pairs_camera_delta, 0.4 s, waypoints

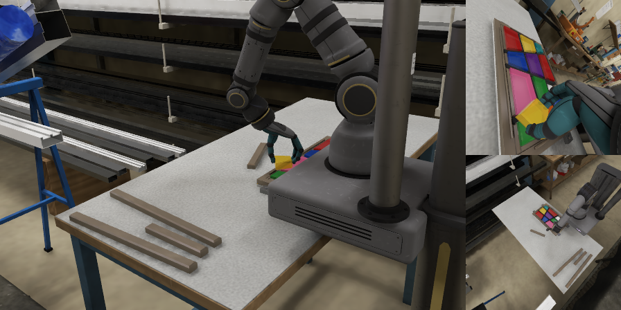R 135 10 1255, 5 92 39, 100 -5 -1, 39, tips 13 12 105, 18 64 106, 4 65 106. Base. Camera 575, -4 -92 -39

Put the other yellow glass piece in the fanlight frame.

position x=+88 y=-23 z=+46 rotation rx=+1.5 ry=+33.9 rz=+14.6 grip=-15 thumb thumb_x=+1 thumb_y=+15 thumb_z=-2 index index_x=+0 index_y=-9 index_z=-1 middle middle_x=+0 middle_y=-5 middle_z=-1 | base forward=+0 left=+0 turn_left=+0.0
